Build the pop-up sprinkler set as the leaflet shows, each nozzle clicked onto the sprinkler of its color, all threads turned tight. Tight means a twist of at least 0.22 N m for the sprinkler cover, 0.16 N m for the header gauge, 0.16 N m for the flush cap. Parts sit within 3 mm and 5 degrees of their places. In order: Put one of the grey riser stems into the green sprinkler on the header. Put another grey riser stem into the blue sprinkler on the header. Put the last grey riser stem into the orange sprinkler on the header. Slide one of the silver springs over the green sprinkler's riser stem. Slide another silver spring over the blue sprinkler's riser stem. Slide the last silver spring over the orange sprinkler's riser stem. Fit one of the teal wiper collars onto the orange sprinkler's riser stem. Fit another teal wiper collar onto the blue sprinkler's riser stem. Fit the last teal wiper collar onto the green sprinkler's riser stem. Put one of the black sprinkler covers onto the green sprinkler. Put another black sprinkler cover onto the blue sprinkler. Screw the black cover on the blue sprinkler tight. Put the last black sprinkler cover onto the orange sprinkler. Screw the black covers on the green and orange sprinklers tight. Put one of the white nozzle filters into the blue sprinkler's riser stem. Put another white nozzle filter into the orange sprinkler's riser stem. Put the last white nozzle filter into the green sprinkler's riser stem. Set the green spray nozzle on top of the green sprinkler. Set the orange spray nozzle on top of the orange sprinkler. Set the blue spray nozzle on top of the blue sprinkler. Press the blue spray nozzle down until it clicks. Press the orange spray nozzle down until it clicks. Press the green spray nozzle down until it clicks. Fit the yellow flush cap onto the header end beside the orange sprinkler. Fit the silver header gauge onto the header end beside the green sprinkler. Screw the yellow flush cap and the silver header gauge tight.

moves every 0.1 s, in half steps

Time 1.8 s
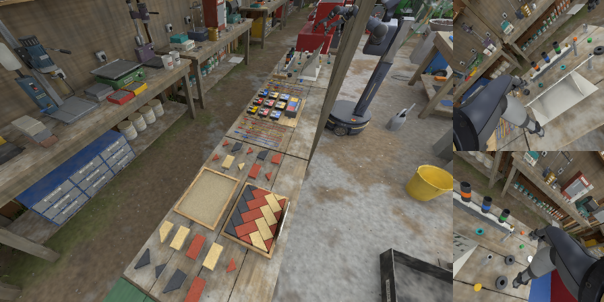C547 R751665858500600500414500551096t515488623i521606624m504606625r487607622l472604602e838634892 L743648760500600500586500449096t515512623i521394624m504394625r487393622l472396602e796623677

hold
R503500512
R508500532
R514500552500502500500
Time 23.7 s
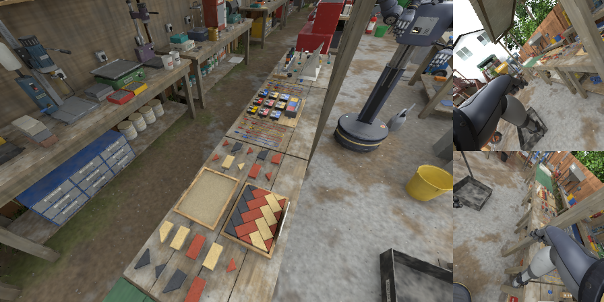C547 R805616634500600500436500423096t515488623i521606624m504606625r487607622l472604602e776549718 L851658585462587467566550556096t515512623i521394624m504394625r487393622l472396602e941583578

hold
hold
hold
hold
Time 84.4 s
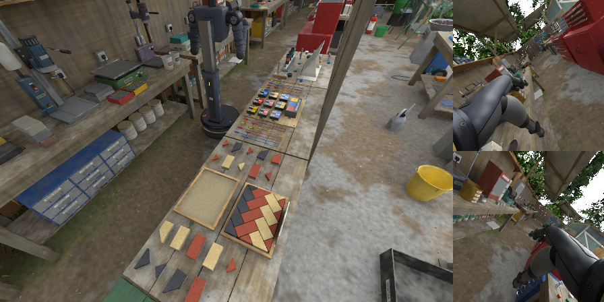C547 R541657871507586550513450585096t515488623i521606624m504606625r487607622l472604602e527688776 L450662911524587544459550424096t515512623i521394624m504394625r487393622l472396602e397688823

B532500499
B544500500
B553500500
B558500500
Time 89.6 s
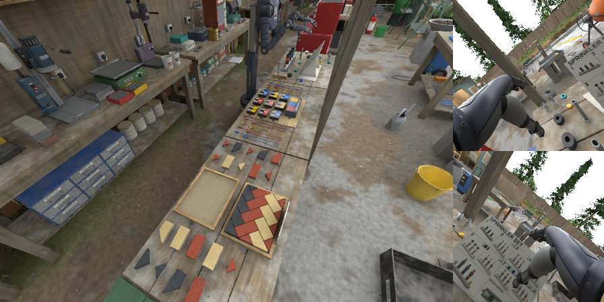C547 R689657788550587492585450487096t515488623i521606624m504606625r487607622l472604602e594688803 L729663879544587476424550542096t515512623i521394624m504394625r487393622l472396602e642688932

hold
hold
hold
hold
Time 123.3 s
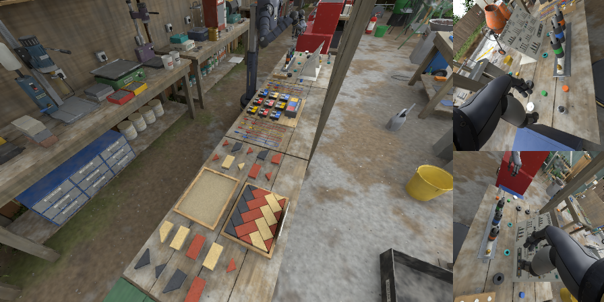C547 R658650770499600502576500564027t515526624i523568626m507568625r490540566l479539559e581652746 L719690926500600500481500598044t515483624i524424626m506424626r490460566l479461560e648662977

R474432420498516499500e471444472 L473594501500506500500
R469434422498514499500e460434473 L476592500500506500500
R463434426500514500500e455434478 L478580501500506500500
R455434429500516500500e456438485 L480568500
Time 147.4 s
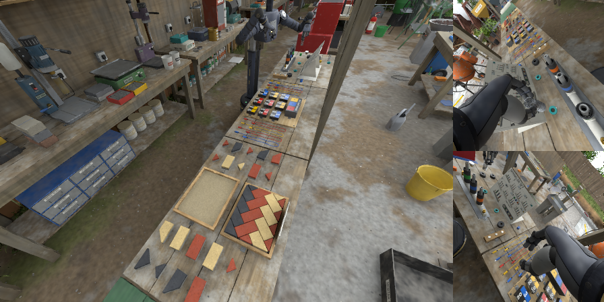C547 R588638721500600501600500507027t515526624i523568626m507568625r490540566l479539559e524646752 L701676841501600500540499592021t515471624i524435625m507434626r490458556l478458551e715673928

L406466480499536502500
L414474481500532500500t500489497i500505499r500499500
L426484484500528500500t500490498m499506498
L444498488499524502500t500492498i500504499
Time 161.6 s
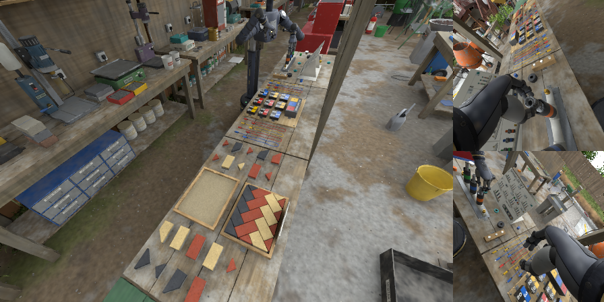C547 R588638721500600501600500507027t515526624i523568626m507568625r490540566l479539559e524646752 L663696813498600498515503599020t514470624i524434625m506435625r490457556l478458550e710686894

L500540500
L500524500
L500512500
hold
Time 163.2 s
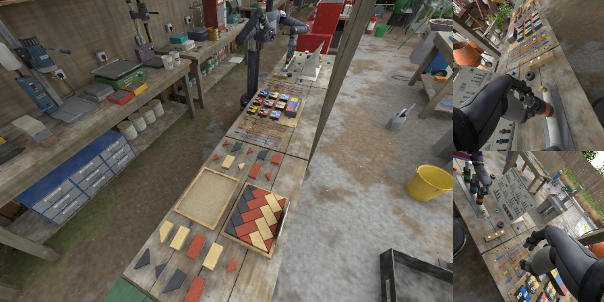C547 R588638721500600501600500507027t515526624i523568626m507568625r490540566l479539559e524646752 L663702812498600498515503599020t515470624i524434625m506435625r490457556l478458550e722667896

hold
hold
Lt501493498i499504499m500503499
Lt500499500i500501500m500501500
Lt500501500i500499500m500499500
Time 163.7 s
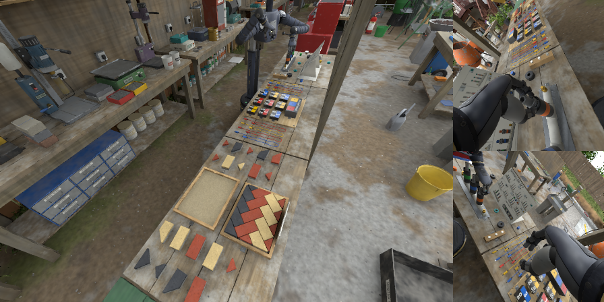C547 R588638721500600501600500507027t515526624i523568626m507568625r490540566l479539559e524646752 L663702812498600498515503599021t515471624i524434626m506435625r490457556l478458550e722667897

Lt500502500i500497500m500497500
Lt500503500i500496500m500496500
Lt500505500i500495500m500495500r500501501l500501501
Li500498500m500497500r500501502l501503503
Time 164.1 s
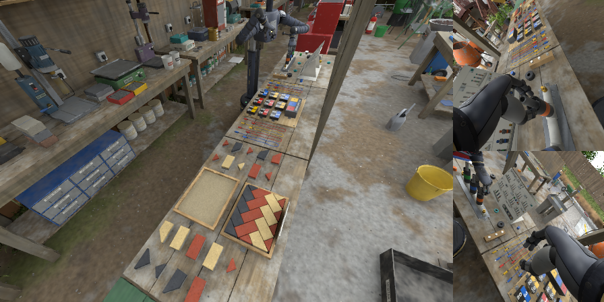C547 R588638721500600501600500507027t515526624i523568626m507568625r490540566l479539559e524646752 L663702812498600498515503599029t515474625i524430626m506431625r490457556l478458551e722667896

Lr500502506l500501504
Li499501500r500501504l500501503
Lr500501506l501501506
Lr500501505l501501504
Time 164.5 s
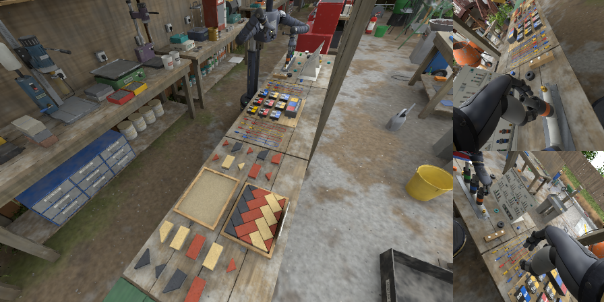C547 R588638721500600501600500507027t515526624i523568626m507568625r490540566l479539559e524646752 L663702812498600498515503599033t515477625i524429626m506429625r490459561l478461556e722667896

Ll501500504
L500494500
L500476500r500500501l500500501
L499456502
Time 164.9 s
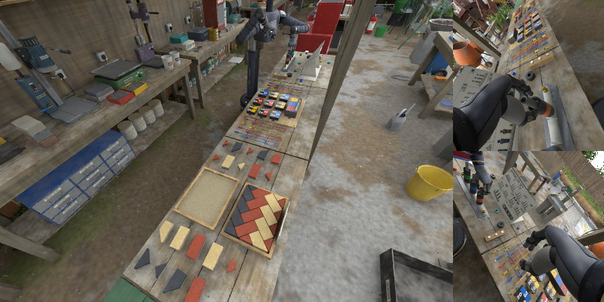C547 R588638721500600501600500507027t515526624i523568626m507568625r490540566l479539559e524646752 L663700812498600497515503599032t515477625i524430626m506429625r490460565l479461559e722666896

L499440502
L508444497502502501500t500506500i500494500m500494500
L524474491500508500500t500511500i500489500m500489500
L542512486501514498500
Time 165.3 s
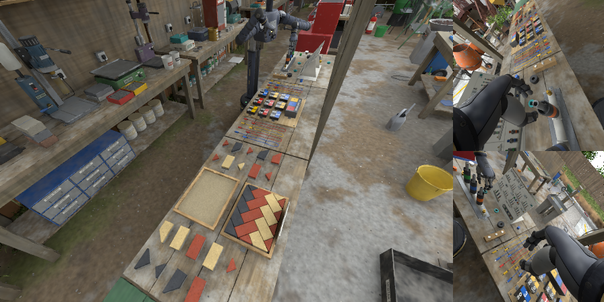C547 R588638721500600501600500507027t515526624i523568626m507568625r490540566l479539559e524646752 L665690812498600498517503598043t515482625i524424626m506424625r490460566l479461559e724660895

L554544483503518499500
L560564479500522500500
L560572474500522500500i500499500
L550574468501522498500
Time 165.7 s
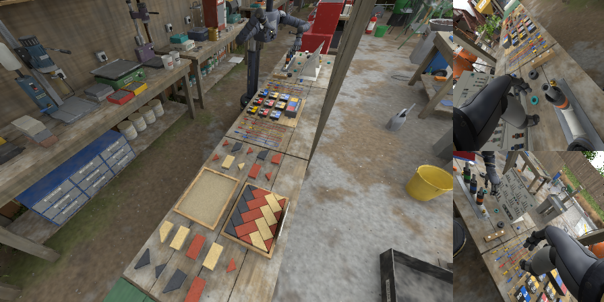C547 R588638721500600501600500507027t515526624i523568626m507568625r490540566l479539559e524646752 L677702807498600499532501595054t515488625i524419626m506418625r490460566l479461559e724662900

L534574458499524497500
L519574449499524497500
L507570442501522498500
L499564443500520500500
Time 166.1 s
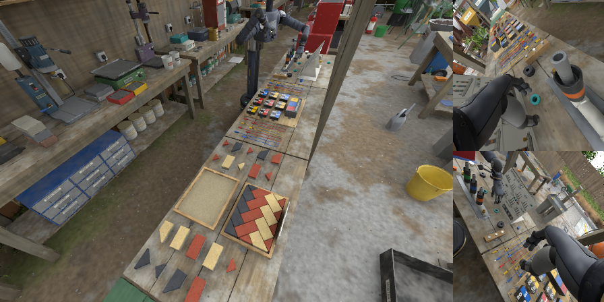C547 R588638721500600501600500507027t515526624i523568626m507568625r490540566l479539559e524646752 L683719796499600500549500587055t515488625i524418626m506418625r490460566l479461559e721668891

L499554449498518499500e480518447
L499544458499514497500
L498536466499512497500
L497526477498508499500
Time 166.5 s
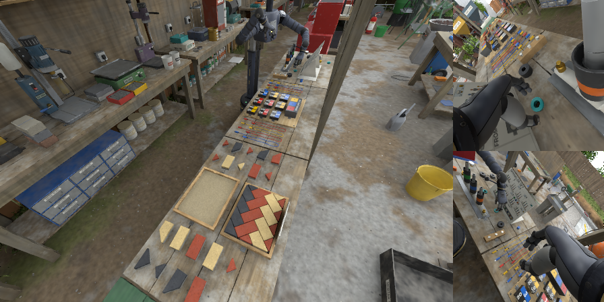C547 R588638721500600501600500507027t515526624i523568626m507568625r490540566l479539559e524646752 L682729786500600500559500581055t515488625i524418626m506418625r490460566l479461559e716672881

L500512489
L501502498
L500498500500500500500
hold
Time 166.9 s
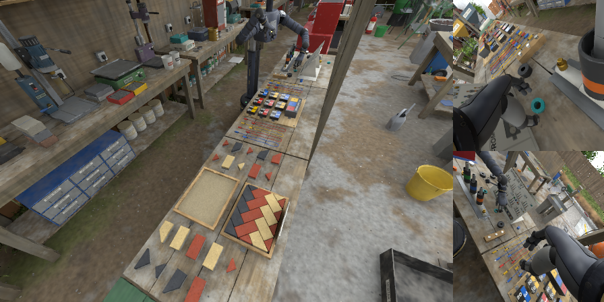C547 R588638721500600501600500507027t515526624i523568626m507568625r490540566l479539559e524646752 L682731785500600500560500580055t515488625i524418626m506418625r490460566l479461559e715673879

hold
L500510500
L500520500
L499528502
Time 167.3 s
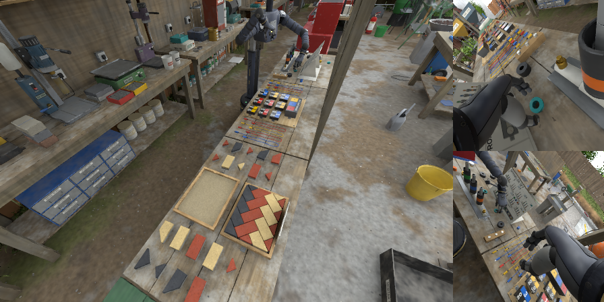C547 R588638721500600501600500507027t515526624i523568626m507568625r490540566l479539559e524646752 L682734785500600500560500580055t515488625i524418626m506418625r490460566l479461559e715674879

L500530500
L500528500
L499520502t500496500i500504500m500504500
L499512502t500495500i500505500m500505500
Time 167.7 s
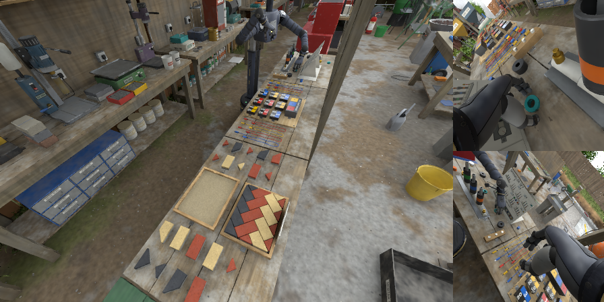C547 R588638721500600501600500507027t515526624i523568626m507568625r490540566l479539559e524646752 L682739785500600500560500580051t515486625i524420626m506420625r490460566l479461559e713677879

L502506501t500495500i500505500m500505500
Lt500496500i500505500m500505500
L500500500t500496500i500505500m500505500
Lt500496500i500506500m500505500
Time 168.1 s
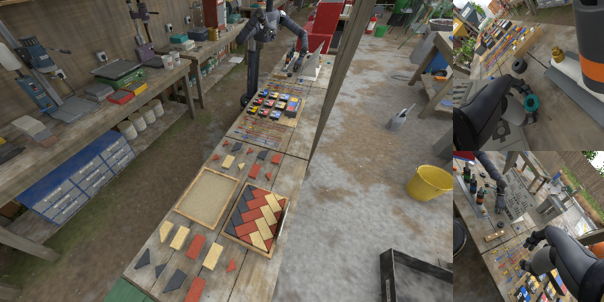C547 R588638721500600501600500507027t515526624i523568626m507568625r490540566l479539559e524646752 L682739785500600500560500580039t515481625i524427626m506427625r490460566l479461559e713677879

Lt500496500i500506500m500505500
Lt500499500i500503500m500505500
Lt500500499i500500499m500502500
Lt501493499i500504499m500502499
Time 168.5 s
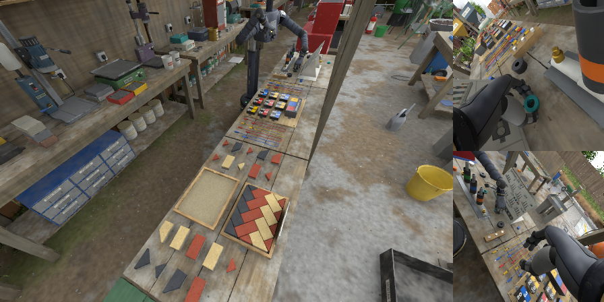C547 R588638721500600501600500507027t515526624i523568626m507568625r490540566l479539559e524646752 L682739785500600500560500580037t515482624i524429625m506430626r490460566l479461559e713677879

Lt501485498i499506499m500504498r500500497l501500498
Lt501481496i499509498m500507497
Lt501483496r500500497l501500497
L500498500t501488498i499508499m500506499r500500497l501500497
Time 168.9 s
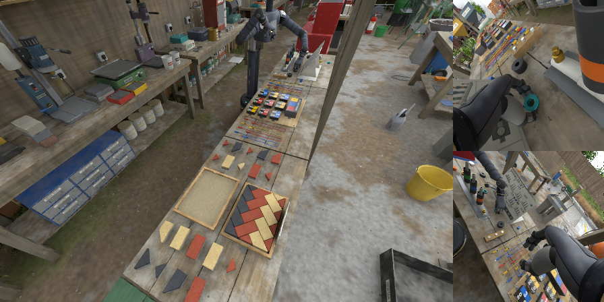C547 R588638721500600501600500507027t515526624i523568626m507568625r490540566l479539559e524646752 L682739785500600500560500580034t515479624i524430625m506430625r490460563l479461557e713677879

L499482502t501489498r500500497
L498462504r500500497l500500498
L494446508r500500497l500500498
L489432515e522464510
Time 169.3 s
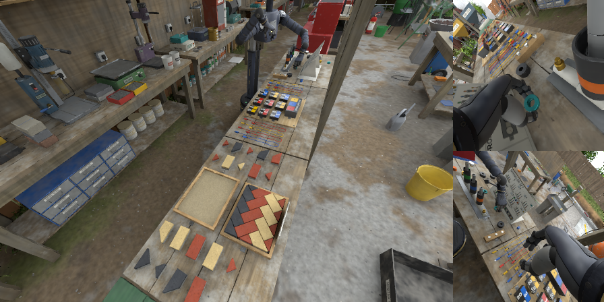C547 R588638721500600501600500507027t515526624i523568626m507568625r490540566l479539559e524646752 L681730786500600500560500580034t515479624i524430626m506431626r491460559l479461554e715674880

L483418523t501488498m500505498r500499498l500499498
L481412529
L479410532t501487498i499508498r499499498
L476410533t501485497i499509498m500506498r499499499l500499499
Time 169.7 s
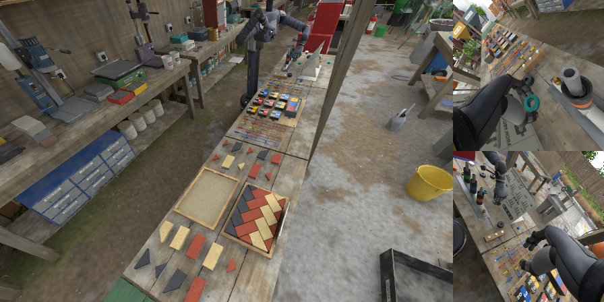C547 R588638721500600501600500507027t515526624i523568626m507568625r490540566l479539559e524646752 L677711792500600499560500580034t515479625i524430626m506431625r490459557l479460552e720665884

L474412534t501484497m500507498
L473412536t501483496r500499499l500499499
L471416540r500499499l500499499e517456512
L472424542r500499499
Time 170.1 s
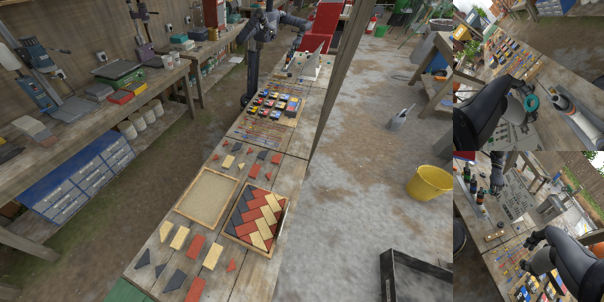C547 R588638721500600501600500508027t515526624i523568626m507568625r490540566l479539559e524646752 L671692801500600499560500580033t515479624i524430626m507431625r490458556l478458551e724657887

L473436540
L475452535
L481482527
L487504518t501486497m499506498r500499500
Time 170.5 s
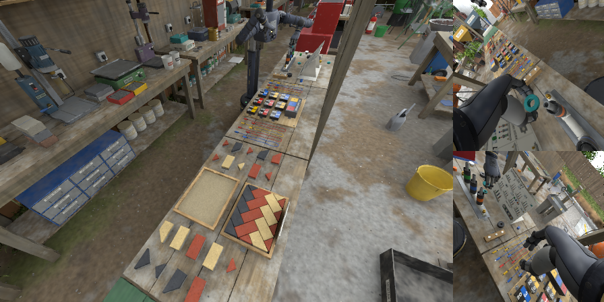C547 R588638721500600501600500507027t515526624i523568626m507568625r490540566l479539559e524646752 L666684808500600500560500580033t515479624i524430626m507431625r490458556l478458551e726652890

L493510510t501488498i499507498m499505498
hold
hold
hold
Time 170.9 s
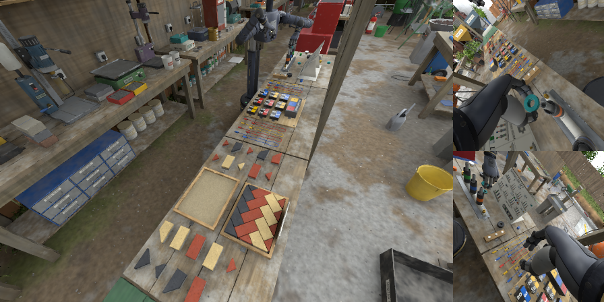C547 R588638721500600501600500507027t515526624i523568626m507568625r490540566l479539559e524646752 L665685808500600500560500580034t515479624i524430625m506431625r490457556l478458551e726653891

L494508508
L488514517
L488516517
L492516512502500501500
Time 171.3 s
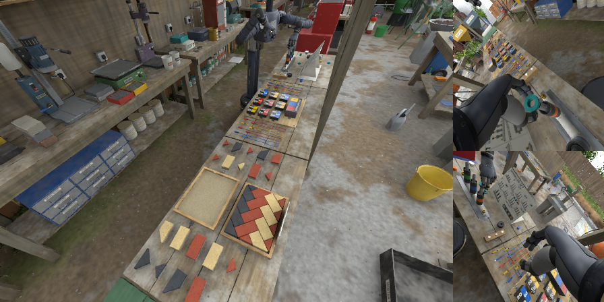C547 R588638721500600501600500507027t515526624i523568626m507568625r490540566l479539559e524646752 L663688811500600500560500580034t515479624i524430625m506431625r490457556l478458551e725654892

L497516507
L499514502
L500514500
L500516500
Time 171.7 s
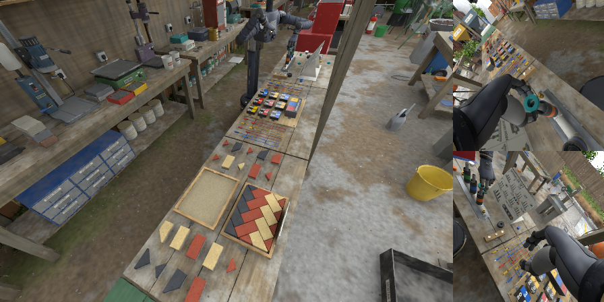C547 R588638721500600501600500507027t515526624i523568626m507568625r490540566l479539559e524646752 L663692812500600501560500580034t515479624i524430625m506431625r490457556l478458551e725656893

L501530503
L501544503
L500548500
L500546500
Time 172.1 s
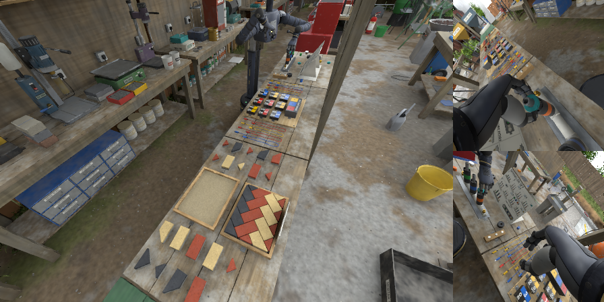C547 R588638721500600501600500507027t515526624i523568626m507568625r490540566l479539559e524646752 L663701812500600501560500580034t515479624i524430625m506431625r490457556l478458551e724660895

L500532500
L502514501
L499504502m501504499
hold
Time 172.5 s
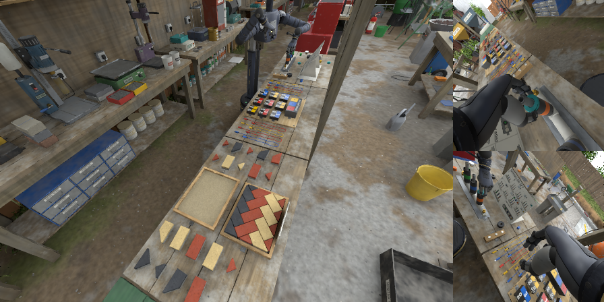C547 R588638721500600501600500507027t515526624i523568626m507568625r490540566l479539559e524646752 L663704812500600500560500580034t515479624i524430625m506431625r490457556l478458551e723663895

hold
Lt501490498i499506499m500504499
Lt500497500i500502500m500501500
L500500500t500501500i500499500m500499500
Lt500502500i500498500m500498500
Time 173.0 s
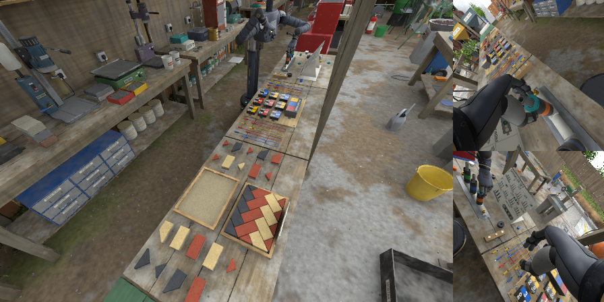C547 R588638721500600501600500507027t515526624i523568626m507568625r490540566l479539559e524646752 L663704812500600501560500580036t514481625i524429626m506430626r490457556l478458551e723663895

Lt500503500i500497500m500497500
Lt500504500i500496500m500496500
Lt500502500i500496500m500495500r500502503l500502504
Li500497500r500503504l500501503
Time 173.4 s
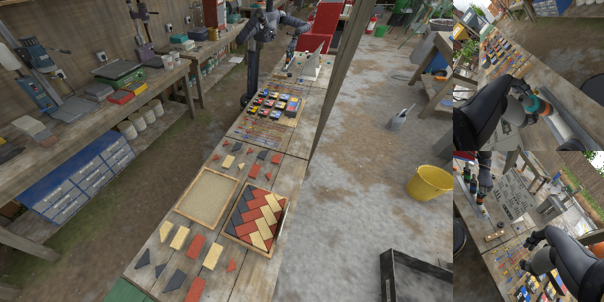C547 R588638721500600501600500507027t515526624i523568626m507568625r490540566l479539559e524646752 L663704812500600501560500580044t514484625i524425626m507425625r490457557l478459552e723663895

Lt501499500r500501505l501502506
Lr500501503
Ll500500503
Lr500500502l500500502
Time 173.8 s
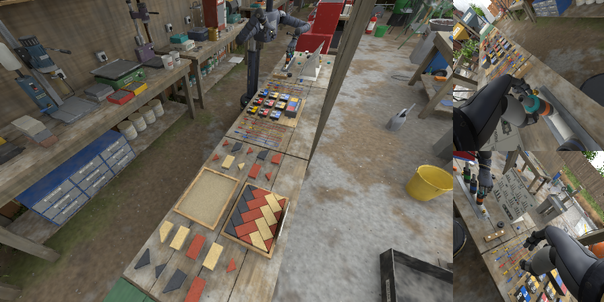C547 R588638721500600501600500507027t515526624i523568626m507568625r490540566l479539559e524646752 L663704812500600501560500580045t515483625i524424626m507423625r490460562l478461557e723663895

L500496500r500500502
L500478500r500500502
L499458502r500500502l501500501e508470493
L499440502r500500502
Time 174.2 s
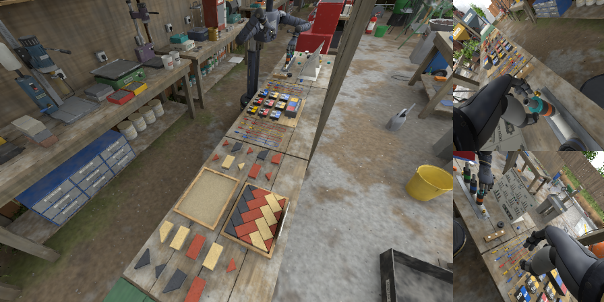C547 R588638721500600501600500507027t515526624i523568626m507568625r490540566l479539559e524646752 L663697812500600501560500580045t515483625i524424626m507423625r490460564l479461559e724660895

L504430502t500503500i500496500m500496500r500500502
L517440510t500505500i500495500m500495500
L537460519
L562482532
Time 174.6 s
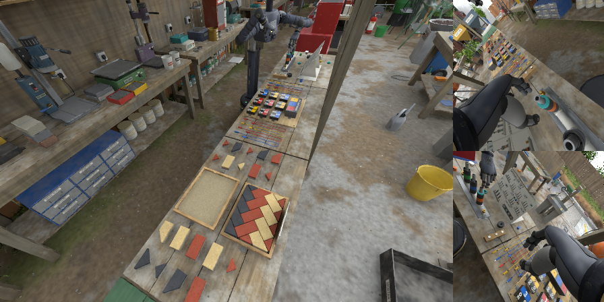C547 R588638721500600501600500507027t515526624i523568626m507568625r490540566l479539559e524646752 L669686815500600500560500580054t515487625i524419626m507419626r490460566l479461559e726653897

L580502542
L582526546
L580544542
L571560537
